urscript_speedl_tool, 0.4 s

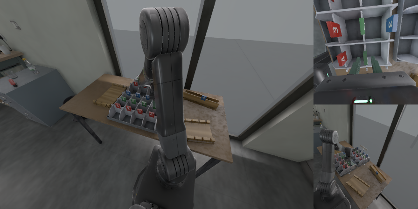R -10 563 550, -1 100 0, 31 1 95, 31. Base. Head 19 46. Camera 690, 0 72 69, 100 0 0

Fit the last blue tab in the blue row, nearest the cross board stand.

speedl(in_tool([-0.135, 0.093, -0.082, -0.01, 0.00, 0.09]), a=5)
rq_move(182)
set_base([0.000, 0.000, 0.000])
set_head([0.00, 0.00])
